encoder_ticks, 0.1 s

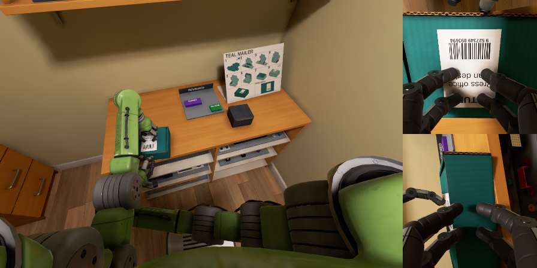R joints -75 16 18 56 75 109 55, 433 198 816, 91 -24 -34, -32 9 -94, 15, tips 18 -15 147, 18 16 147, -18 16 147, -18 -15 146. L joints -1 -7 83 31 48 -132 -43, 545 194 851, 4 0 -100, 4 100 0, 28, tips 18 21 148, 18 -23 148, -18 -18 147, -18 18 147. Torso joints 636. Base. Camera 102 -9 1471, 56 -8 -82, -15 -99 0
1197,2225,2249,2689,2897,3287,2677,15,18,-15,147,18,16,147,-18,16,147,-18,-15,146,2042,1968,2988,2405,2598,546,1556,28,18,21,148,18,-23,148,-18,-18,147,-18,18,147,636,0,0,2048

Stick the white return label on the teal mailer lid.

1198,2226,2248,2688,2898,3286,2678,15,19,-15,147,18,16,146,-18,16,146,-18,-18,147,2044,1903,3028,2431,2605,535,1562,25,18,20,148,18,-21,148,-18,-19,147,-18,18,147,635,0,0,2048
